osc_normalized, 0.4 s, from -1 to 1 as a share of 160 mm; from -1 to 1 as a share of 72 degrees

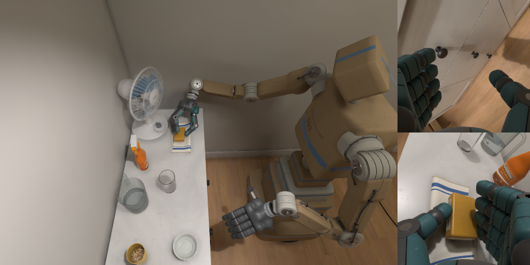R 735 -149 858, 32 81 -48, 89 -8 46, 39, tips 0 -34 179, 43 30 183, 14 30 183, -14 30 183, -43 31 183. L 471 303 734, 61 0 -79, -68 -51 -52, 89, tips 0 59 181, 43 -56 184, 14 -56 184, -14 -56 184, -43 -56 184. Camera 647 611 1809, -1 -61 -79, -100 3 -2

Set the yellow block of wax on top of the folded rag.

[-0.006, -0.011, -0.074, 0.000, 0.000, 0.000, 0.70, 0.000, 0.000, 0.000, 0.000, 0.000, 0.000, 0.000, 0.000, 0.000, 0.000, 0.000, 0.000, 0.000, 0.000, 0.000, 0.000, 0.000, 0.000, 0.000, 0.000, 0.000, -0.15, 0.000, 0.000, 0.000, 0.000, 0.000, 0.000, 0.000, 0.000, 0.000, 0.000, 0.000, 0.000, 0.000, 0.000, 0.000]
